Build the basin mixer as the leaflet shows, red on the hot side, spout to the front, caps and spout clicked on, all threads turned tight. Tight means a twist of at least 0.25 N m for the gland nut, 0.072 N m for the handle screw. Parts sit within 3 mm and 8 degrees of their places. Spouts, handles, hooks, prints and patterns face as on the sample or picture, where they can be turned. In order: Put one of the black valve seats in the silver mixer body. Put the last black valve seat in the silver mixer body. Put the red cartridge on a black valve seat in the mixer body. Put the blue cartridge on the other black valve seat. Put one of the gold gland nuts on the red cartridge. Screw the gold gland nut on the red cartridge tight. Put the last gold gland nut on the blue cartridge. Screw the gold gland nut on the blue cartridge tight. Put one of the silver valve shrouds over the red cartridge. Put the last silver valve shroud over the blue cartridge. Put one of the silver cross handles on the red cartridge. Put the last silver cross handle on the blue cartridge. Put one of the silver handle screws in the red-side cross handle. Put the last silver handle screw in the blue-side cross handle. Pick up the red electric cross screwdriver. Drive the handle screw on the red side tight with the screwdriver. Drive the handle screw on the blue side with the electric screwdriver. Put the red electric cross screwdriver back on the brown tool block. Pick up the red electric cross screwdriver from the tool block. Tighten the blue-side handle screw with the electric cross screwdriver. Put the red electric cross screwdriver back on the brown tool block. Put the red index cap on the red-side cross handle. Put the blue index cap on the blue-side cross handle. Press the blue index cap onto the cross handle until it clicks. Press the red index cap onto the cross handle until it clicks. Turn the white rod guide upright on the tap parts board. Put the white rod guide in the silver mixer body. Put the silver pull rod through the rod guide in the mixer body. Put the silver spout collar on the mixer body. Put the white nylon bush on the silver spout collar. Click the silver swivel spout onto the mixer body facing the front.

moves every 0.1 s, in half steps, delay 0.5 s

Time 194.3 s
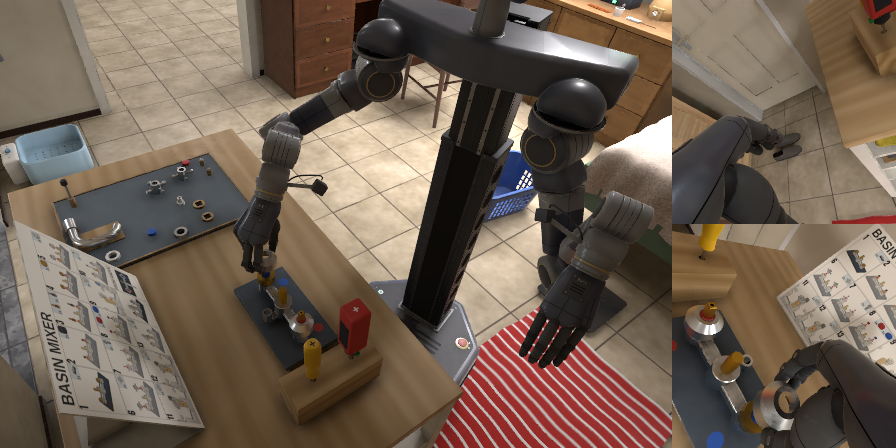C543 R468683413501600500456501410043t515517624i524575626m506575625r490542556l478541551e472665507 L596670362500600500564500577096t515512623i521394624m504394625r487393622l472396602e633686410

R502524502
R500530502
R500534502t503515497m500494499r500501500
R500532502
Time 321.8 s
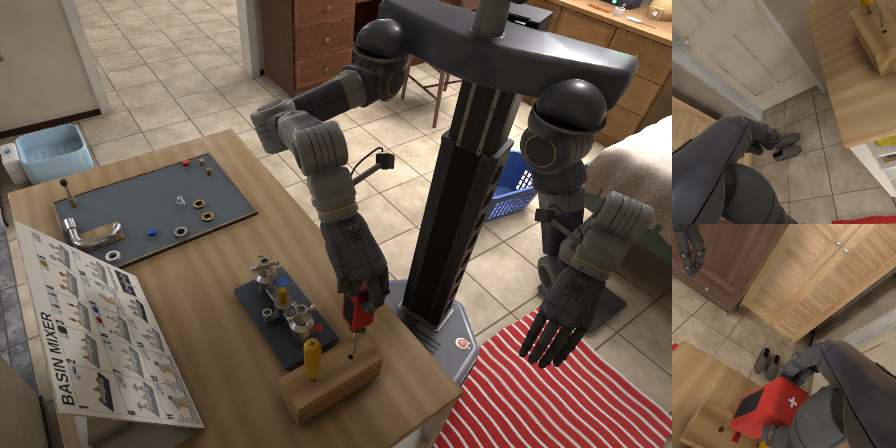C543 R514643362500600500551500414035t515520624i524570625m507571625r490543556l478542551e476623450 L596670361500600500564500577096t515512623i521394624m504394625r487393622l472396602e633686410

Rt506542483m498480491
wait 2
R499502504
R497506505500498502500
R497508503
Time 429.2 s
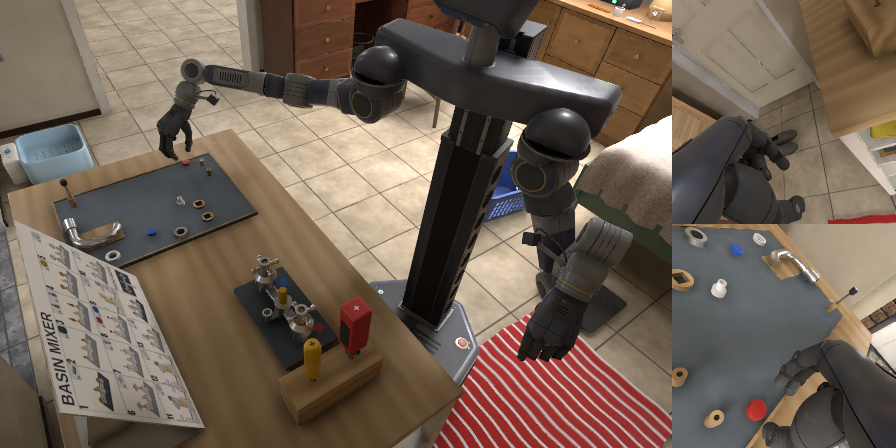C543 R393702533500600500437500422036t515522625i523573625m506572625r490540566l479539559e483660554 L596685362500600500564500577018t515476625i515431625m506456574r490460566l478461559e637700410

hold
Rt500505500i500496500m500496500
Rt500506500i500495500m500495500
Ri500495500m500495500
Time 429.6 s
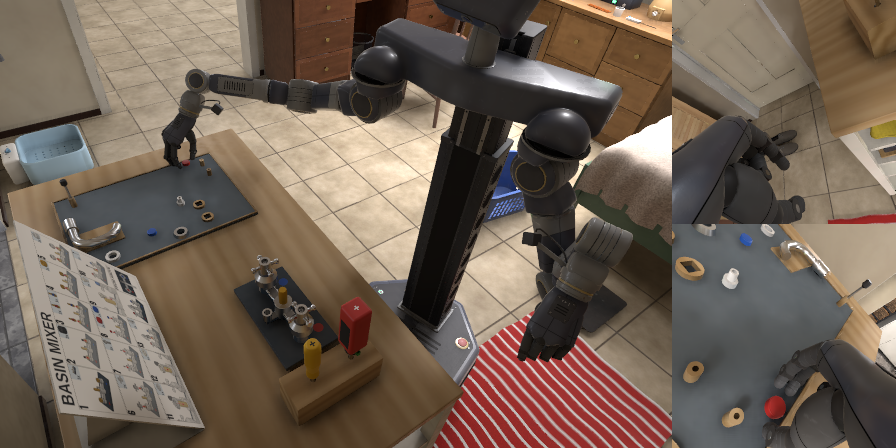C543 R394707532500600500437500422036t515522625i523573625m506572625r490540566l479539559e484663554 L596685362500600500564500577018t515476625i515431625m506456574r490460566l478461559e637700410

Rt500506500i500495500m500495500
Rt500506500i500495500m500495500
Rt500506500i500495500m500495500
Rt500506499i500495500m500495500
Rt500507499i500495500m500495500
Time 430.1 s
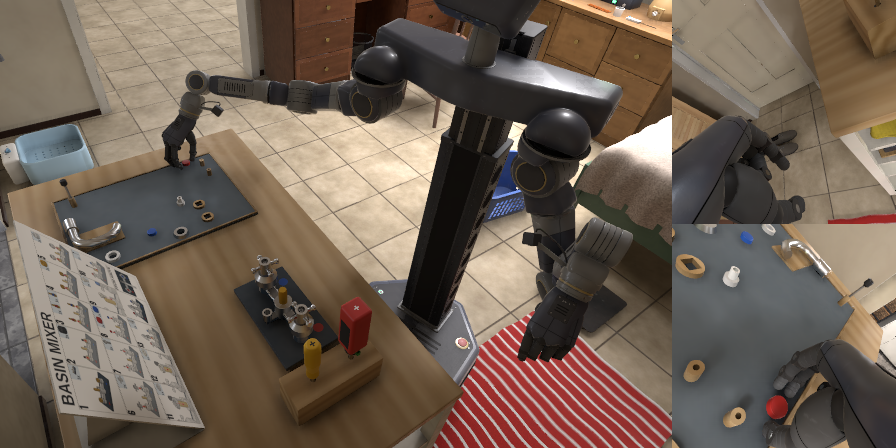C543 R394708532500600500437500422029t515525625i523569625m506568625r490540566l479539559e484663553 L596685362500600500564500577018t515476625i515431625m506456574r490460566l478461559e637700410

Rt500502499m500499500
Rt500507498i500498499m500498499
Rt501512496i499496498m500496497r500500497l500501498
Rt501516496i499495498m499494497l501500497
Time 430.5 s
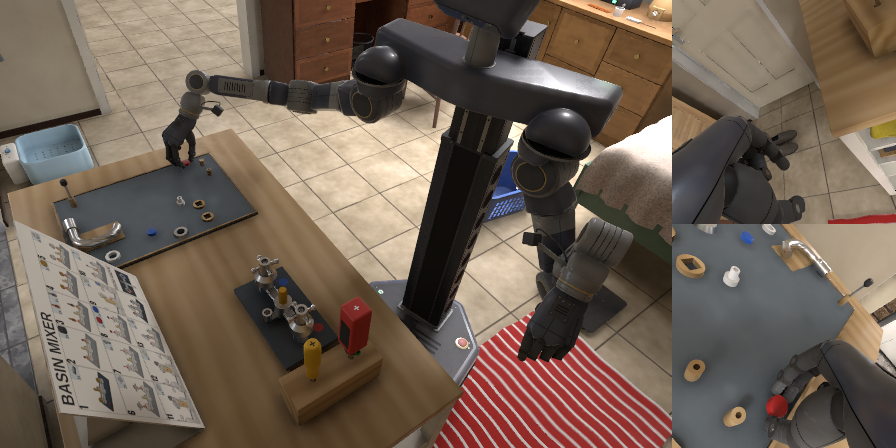C543 R394708532500600500437501422019t515529625i524563625m506563625r490540566l479539559e484663554 L596685362500600500564500577018t515476625i515431625m506456574r490460566l478461559e637700410

Ri499494498r500500497l501500497
Rt501514496r500500497l501500498
Rr500500497l500500498
Ri499493498r500500497l500500498
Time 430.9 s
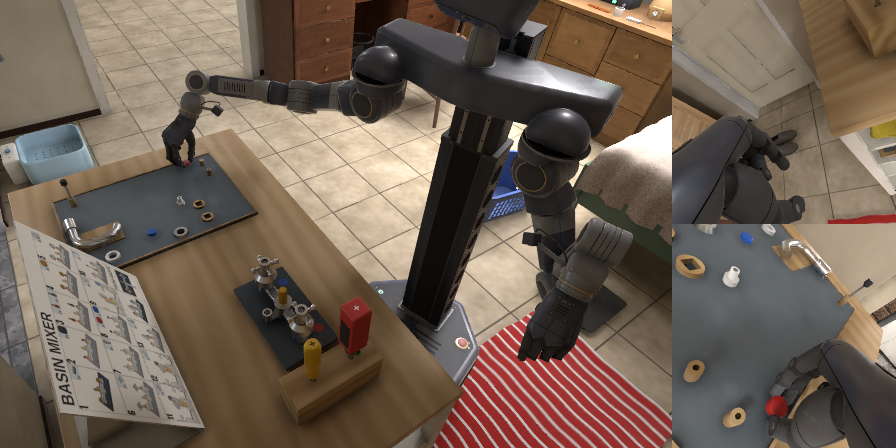C543 R394708532500600500437500422016t515530625i524561626m506561626r490540566l479539559e484663553 L596685362500600500564500577018t515476625i515431625m506456574r490460566l478461559e637700410

hold
R502496500t501513496r500501497l500501498
R502484500
R505468497
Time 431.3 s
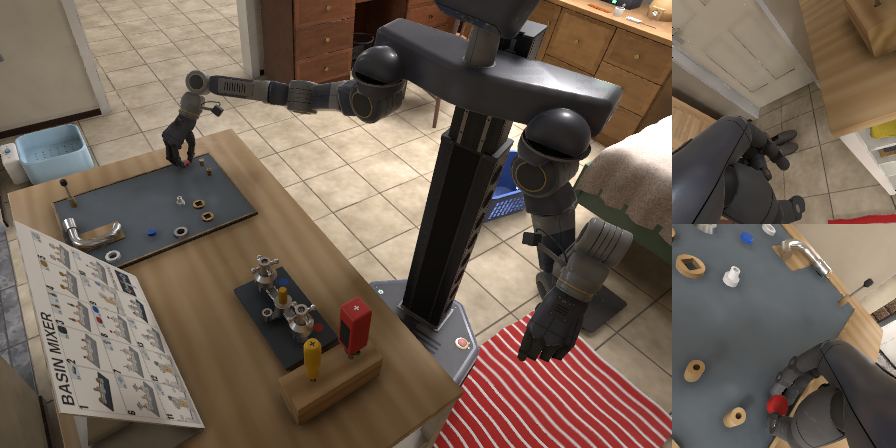C543 R394708532500600500437500422014t515532624i524561625m506561625r490540562l479539556e484663553 L596685362500600500564500577018t515476625i515431625m506456574r490460566l478461559e637700410

R514454482r499501498l500501499
R525448466500498500500e512488518
R540458442500496500500e520498518
R552472423r500502499l500501499e523512513
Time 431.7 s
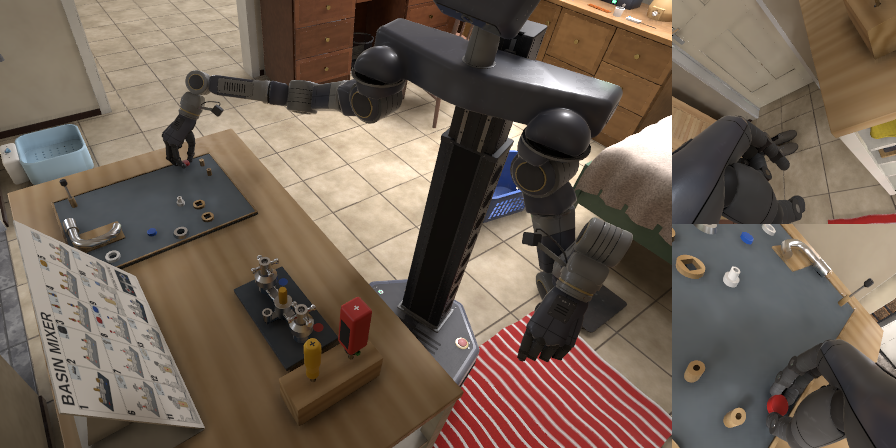C543 R394708532500600500437501422014t515532624i524561625m506561625r490541558l479540553e484663553 L596685362500600500564500577018t515476625i515431625m506456574r490460566l478461559e637700410

R558480411500496500500e522518507
R559480409e517516504
R561482408500496498500e510514500
R560482411498496498500e503510497
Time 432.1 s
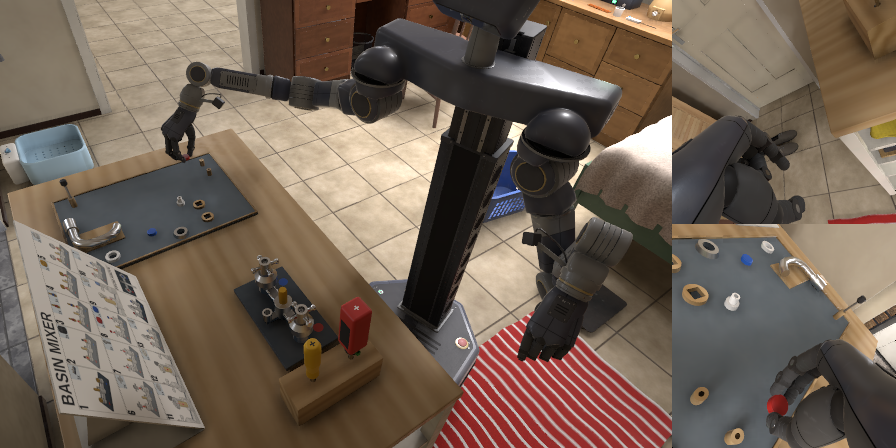C543 R399698525500600501438501422014t515532624i524561625m506561625r490542557l478541552e487662557 L596685362500600500563500577018t515476625i515431625m506456574r490460566l478461559e637700410

R560482411498496500500e499508494
R560482411500496500500e492504492
R560482411500494498500e483500487
R559482409e478498484
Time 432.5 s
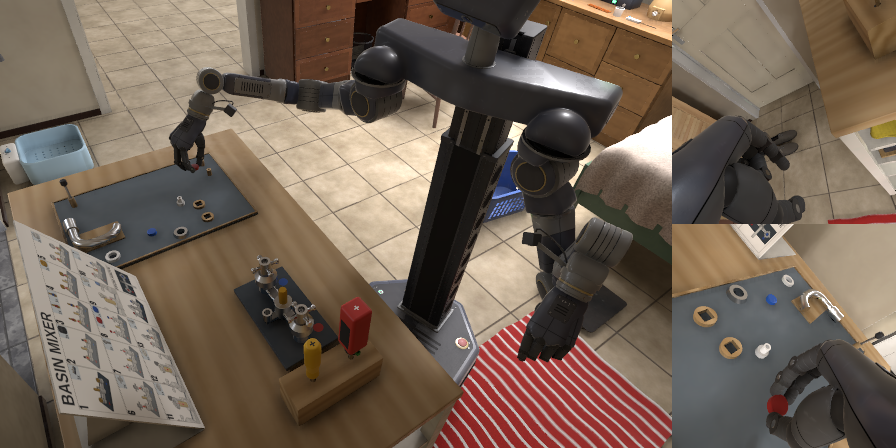C543 R410694507500600501439501420014t515532624i524561625m506561625r490543556l478542551e490664558 L596685362500600500564500577018t515476625i515431625m506456574r490460566l478461559e637700410

R559482409500496500500e471494480
R560482411500494500500e466494475
R558482411e460492468
R558482411498496500500e456490461
